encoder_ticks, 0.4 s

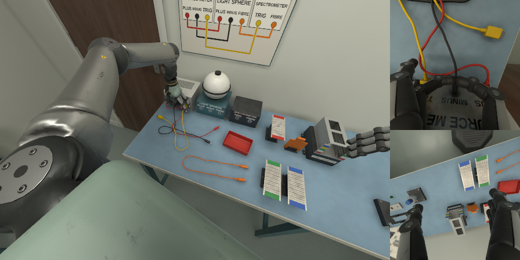R joints -36 141 51 107 -79 38 57, 495 -260 1170, 0 0 -100, 0 100 0, 126, tips 0 -75 145, 23 74 147, 0 74 147, -23 74 147. L joints 97 47 -123 55 -70 24 22, 598 492 895, -3 -7 -100, -19 98 -6, 0, tips 0 11 129, 23 -78 145, 0 -7 131, -23 -78 145. Torso joints 756. Base. Head 33 51. Camera 117 42 1477, 52 34 -78, 55 -84 0
1638,3654,2630,3261,1153,2476,2701,126,0,-75,145,23,74,147,0,74,147,-23,74,147,3154,2577,646,2679,1254,2316,2293,0,0,11,129,23,-78,145,0,-7,131,-23,-78,145,756,0,0,2048,2424,2630

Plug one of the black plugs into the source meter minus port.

1635,3656,2630,3257,1154,2476,2699,126,0,-75,145,23,74,147,0,74,147,-23,74,147,3151,2566,645,2656,1259,2325,2285,0,0,3,124,23,-78,145,0,5,123,-23,-78,145,756,0,0,2048,2424,2630
